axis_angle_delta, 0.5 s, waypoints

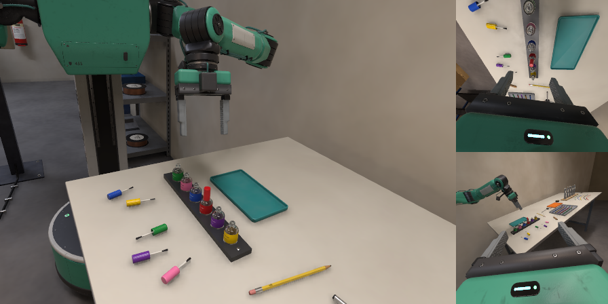R 492 -359 268, 60 80 -7, 80 -60 1, 110. L 699 119 188, 34 -7 -94, 15 99 -2, 80. Camera 1200 -126 411, -76 47 -44, 49 87 9

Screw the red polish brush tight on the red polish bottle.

done
